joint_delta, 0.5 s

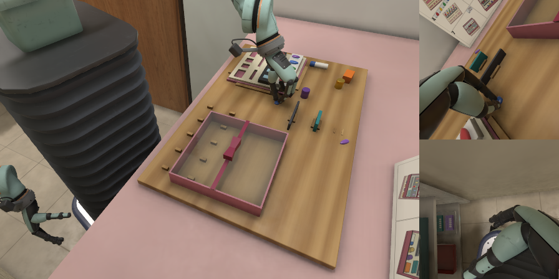R joints -28 13 -19 64 -143 1 -79, 135 -236 552, 67 57 -47, -5 -60 -80, 81, tips 13 -10 103, 18 89 104, 3 90 105. L joints 10 55 -29 110 43 -66 62, 425 321 829, -1 0 -100, -100 -1 1, 0, tips 13 -34 104, 14 -46 105, 6 -37 59. Torso joints 314. Base. Camera 661 -176 1255, -47 48 -74, 74 68 -2

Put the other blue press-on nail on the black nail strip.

R499499502501499502499500t500500500i500500500m500500500 L525568444482592648285500t500496499i501505499m499500498 B500500500
